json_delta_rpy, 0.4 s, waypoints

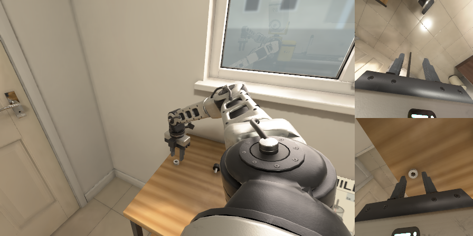R 361 -604 838, -1 0 -100, -99 16 1, 41. L 351 250 1138, 0 0 -100, -50 87 0, 49. Base. Head -62 29. Camera 82 -80 1375, 41 -77 -49, -88 -47 0

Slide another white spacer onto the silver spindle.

{"right": {"position": {"x": 4.1, "y": 3.3, "z": -33.3}, "rotation": {"roll": -0.1, "pitch": -0.1, "yaw": 0.0}}}
